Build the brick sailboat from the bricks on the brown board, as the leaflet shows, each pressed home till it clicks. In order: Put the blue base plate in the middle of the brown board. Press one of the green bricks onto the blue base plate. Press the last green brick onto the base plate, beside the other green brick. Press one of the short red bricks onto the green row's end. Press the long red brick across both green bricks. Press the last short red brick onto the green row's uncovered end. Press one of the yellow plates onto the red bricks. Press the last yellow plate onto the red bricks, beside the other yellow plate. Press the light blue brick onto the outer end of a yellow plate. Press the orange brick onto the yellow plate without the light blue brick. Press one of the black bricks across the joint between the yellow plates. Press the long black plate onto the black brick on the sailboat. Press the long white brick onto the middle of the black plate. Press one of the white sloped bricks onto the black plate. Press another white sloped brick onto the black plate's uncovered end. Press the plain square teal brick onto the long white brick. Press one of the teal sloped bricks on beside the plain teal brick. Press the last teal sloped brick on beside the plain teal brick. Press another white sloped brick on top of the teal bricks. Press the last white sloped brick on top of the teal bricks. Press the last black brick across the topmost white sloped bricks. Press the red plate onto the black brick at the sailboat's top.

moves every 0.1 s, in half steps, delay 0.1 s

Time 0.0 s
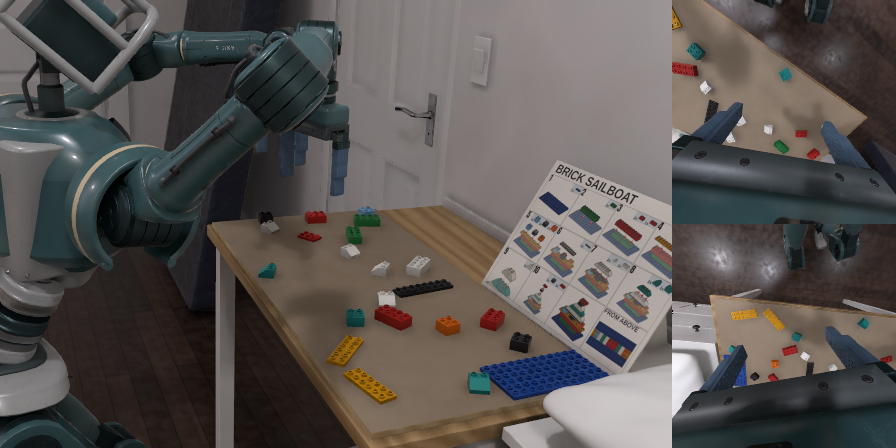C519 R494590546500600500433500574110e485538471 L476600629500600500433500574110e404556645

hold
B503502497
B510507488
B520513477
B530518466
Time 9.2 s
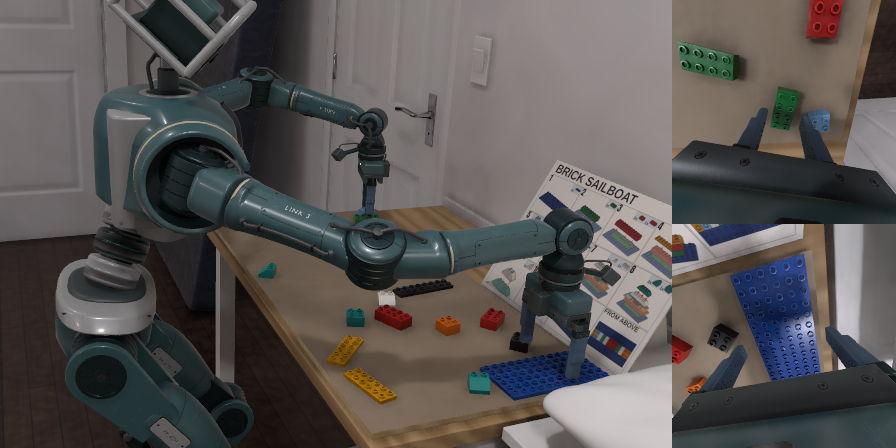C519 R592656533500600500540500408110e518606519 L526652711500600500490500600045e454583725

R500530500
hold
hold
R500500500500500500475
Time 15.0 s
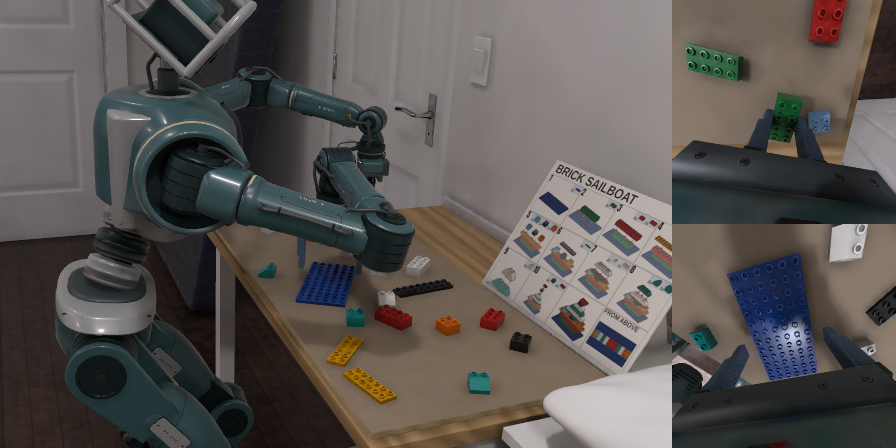C519 R505652613500600500599500486100e523608540 L525650708500600500487500599030e453582725

R584484463500512500460 L478486410500466500500e509480493
R590488460500514500464 L477490404498464500500e515486490
R592492460500514500500 L477494402498464500500
R590494462500512500500 L477496404498464500500
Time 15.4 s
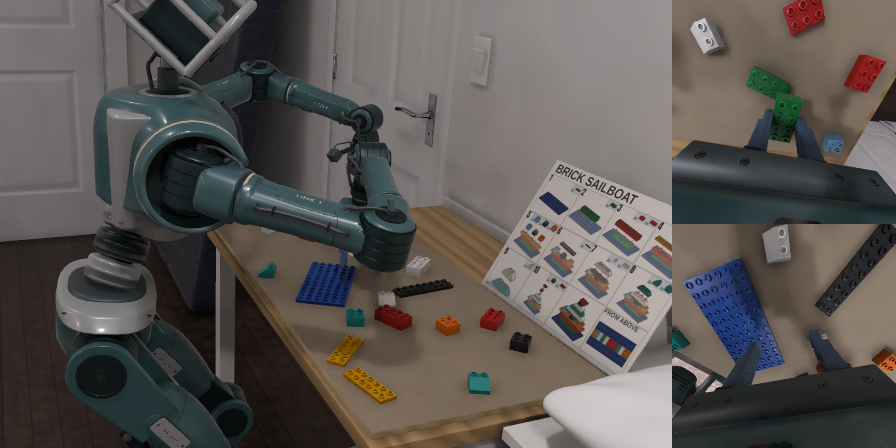C519 R522648605500600500597500477064e522604530 L521647689500600500464500593030e455578724

R592496462500512498500 L477496404498464500500
R590498460500514498500 L478496406498464500500
R590500460500514500500 L478498406500464500500
R592502460500512500500 L477500404500464500500e543482462
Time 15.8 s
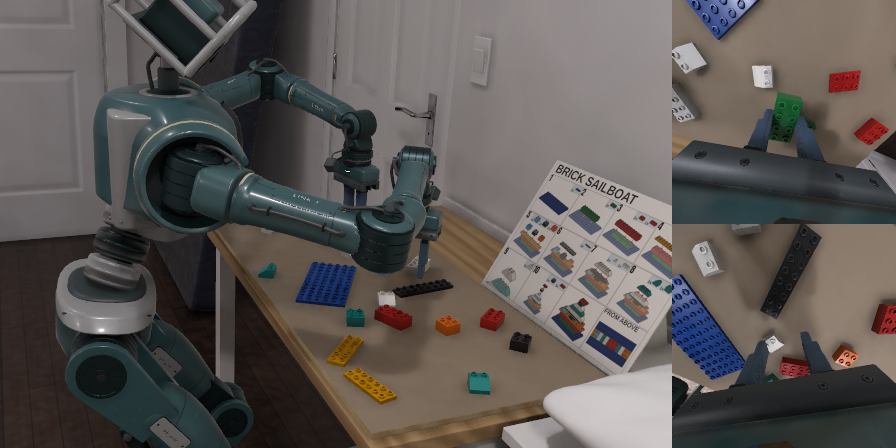C519 R542647596500600500595500467046e521602524 L516646668500600500440500580030e462577719

R594502460500512498500 L477500402498464500500
R592504462500514498500 L475502404498464500500
R588508464500514498500 L476504406498464500500
R584512465500512498500 L477504404498462500500
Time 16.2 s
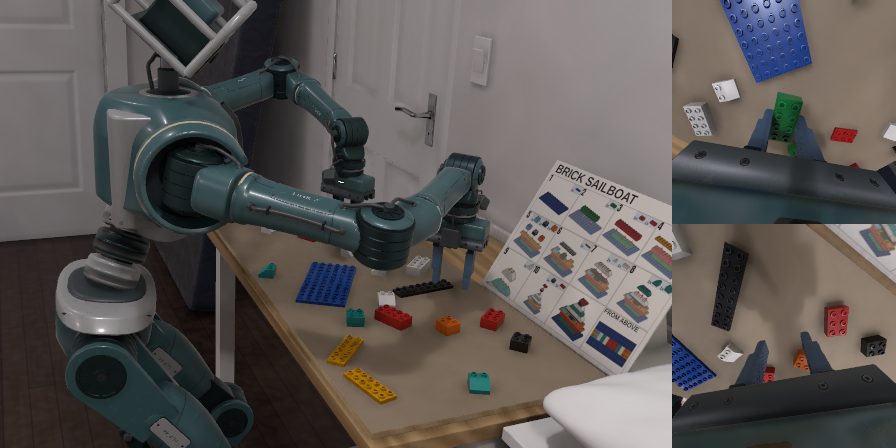C519 R562648587499600500591501458046e521600525 L511646647500600500421500561030e472574709

R575514468500510498500 L477506404498462500500
R555516477500508498500 L478514406498464500500
R536518485 L477522404498464500500e546502419
R517512494500502500500 L478526410500466500500e540502420
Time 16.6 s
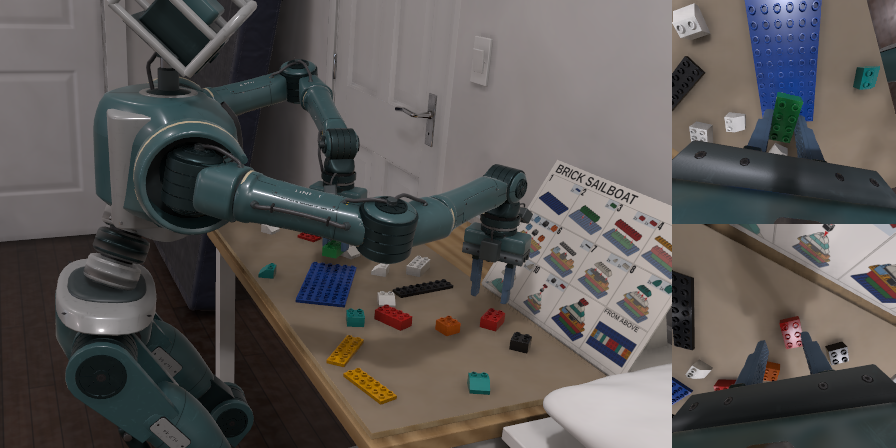C519 R578651580500600500587500451046e523600529 L506648626500600500407500537030e483573695

L479526420500470500500
R500500502 L486524439498476500500
L491522461498484500500
L496514482
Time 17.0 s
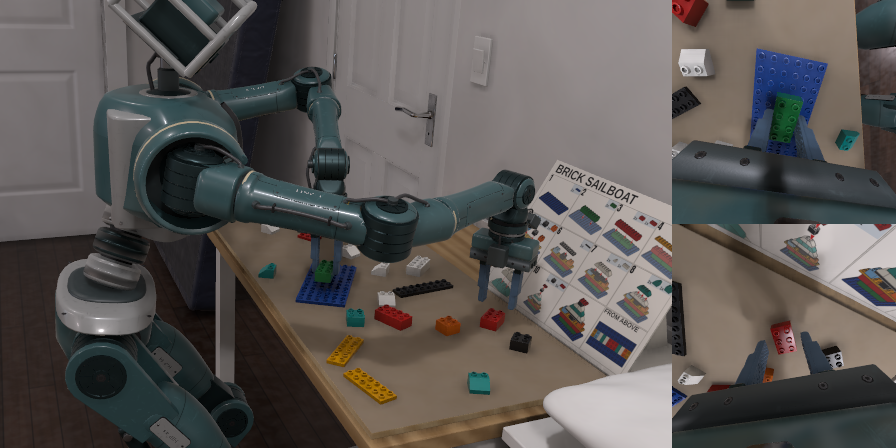C519 R580652579499600500587500450046e523600531 L501653609500600500401500516030e490575679

hold
L500500500
hold
hold
L504504499
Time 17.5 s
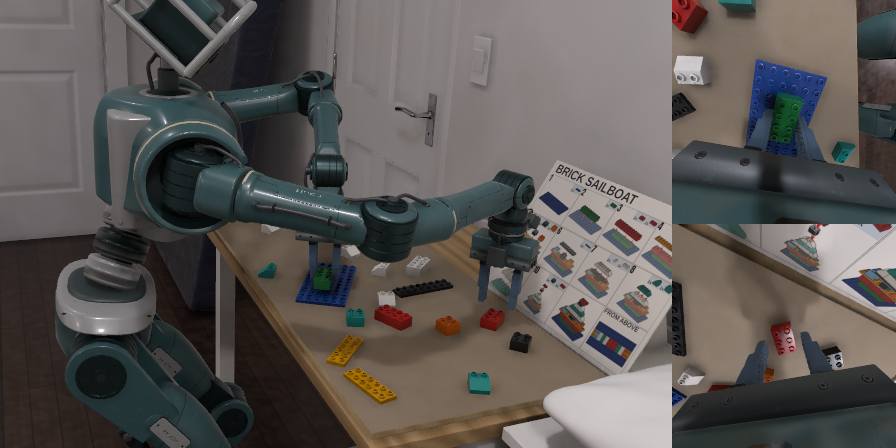C519 R580653579500600500587500450046e523600531 L501655607500600500401500513030e491576677

L506510501502502502500
L504512501
L502508502500502500500
L500506502
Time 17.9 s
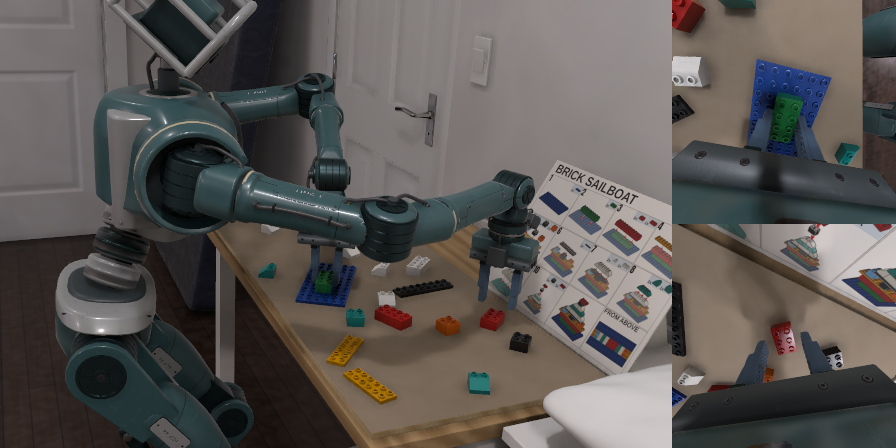C519 R580653579499600500587500450046e523600531 L502657607499600501401499514030e492577676

hold
L500504500
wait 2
L500514500
L500522502
L500528502
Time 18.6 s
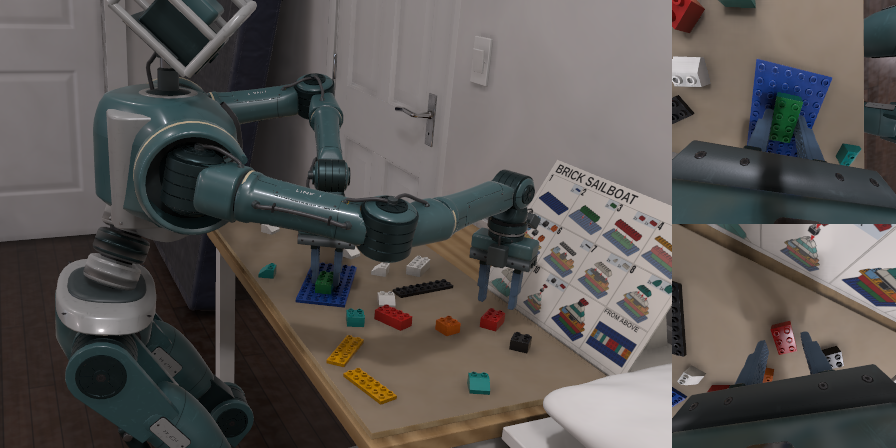C519 R580652579500600500587500450046e523600531 L502657607500600500401500514030e492578677

L500530502
L500528502
hold
L500516502
L500504502
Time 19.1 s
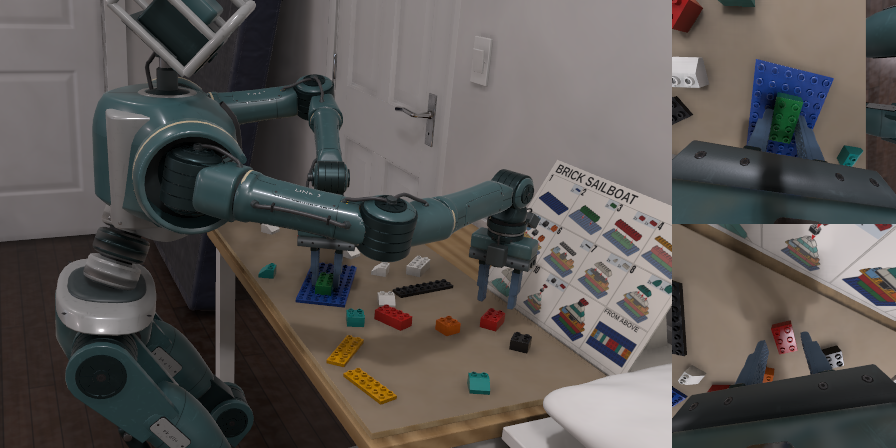C519 R580652579500600500587500450046e523600531 L502658607500600500401500514031e492578677

L500500502
hold
hold
hold
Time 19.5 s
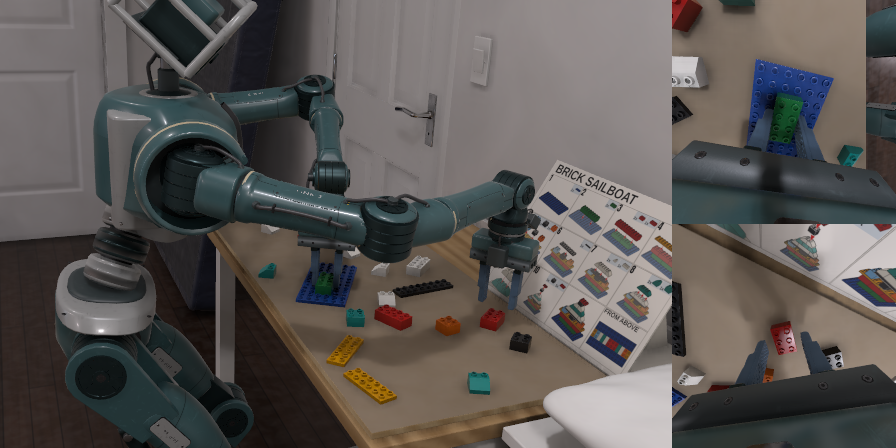C519 R580653579499600500587500450046e523600531 L502658607500600500401500514030e492578677

L500500500500500500515
hold
hold
hold
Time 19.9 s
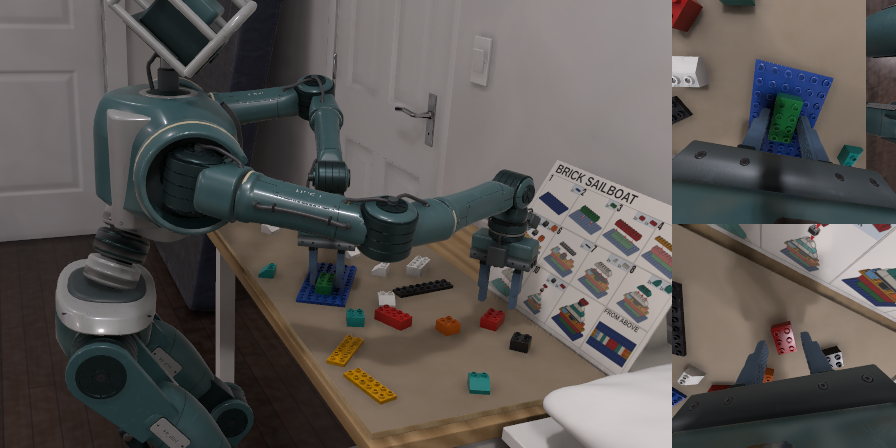C519 R580652579500600500587500450046e523600531 L502658607500600500401500514044e492578677

L500496500
L500476500
L501456504
L505454526500498500500
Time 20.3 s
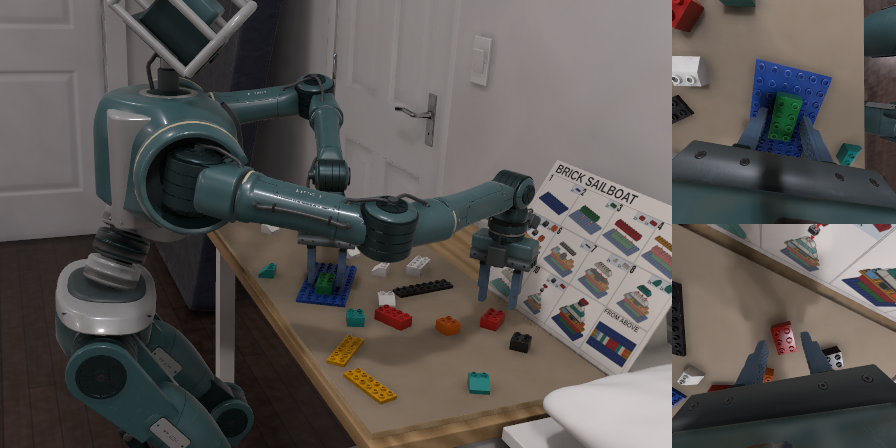C519 R580653579499600500587500450046e523600531 L502656607500600500401500514045e491577677

L511466553500494500500
L516478579500492500500
L518486594500492500500e461486576
L521490602500492500500
